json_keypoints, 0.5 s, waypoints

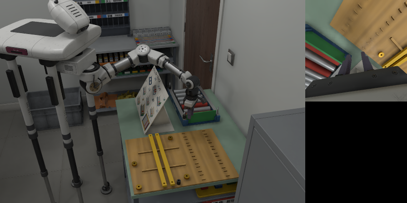R 808 139 135, 0 0 -100, -11 -99 0, 31. Base. Camera 1095 -1298 1169, -29 79 -54, 94 33 -2
{"arm": {"points": [808.2, 139.1, 255.3, 811.0, 164.0, 135.2, 805.3, 113.8, 135.3]}, "base": [0.0, 0.0, 0.000]}

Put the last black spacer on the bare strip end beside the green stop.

{"arm": {"points": [852.7, -56.3, 243.1, 850.9, -31.6, 122.9, 853.9, -82.1, 123.2]}, "base": [-0.1, 0.2, 0.000]}
